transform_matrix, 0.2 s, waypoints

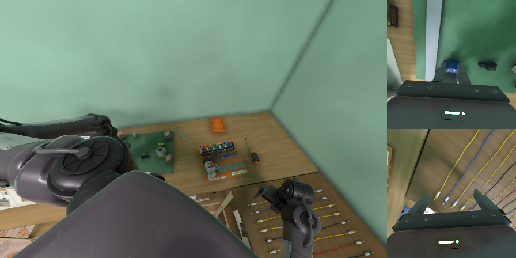R 431 -102 60, 0 0 -100, 0 -100 0, 110. L 113 596 53, 0 0 -100, 82 -57 0, 29. Base. Head 43 48. Camera 110 57 714, 49 45 -75, 68 -73 0
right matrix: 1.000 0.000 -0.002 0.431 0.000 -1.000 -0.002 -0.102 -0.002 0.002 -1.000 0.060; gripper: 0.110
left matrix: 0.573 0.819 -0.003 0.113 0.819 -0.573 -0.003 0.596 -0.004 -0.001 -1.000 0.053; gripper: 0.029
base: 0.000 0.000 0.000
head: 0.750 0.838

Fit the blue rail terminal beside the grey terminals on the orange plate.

right matrix: 1.000 0.000 -0.002 0.432 0.000 -1.000 -0.002 -0.102 -0.002 0.002 -1.000 0.059
left matrix: 0.573 0.819 -0.002 0.112 0.819 -0.573 -0.002 0.596 -0.003 -0.001 -1.000 0.074; gripper: 0.000
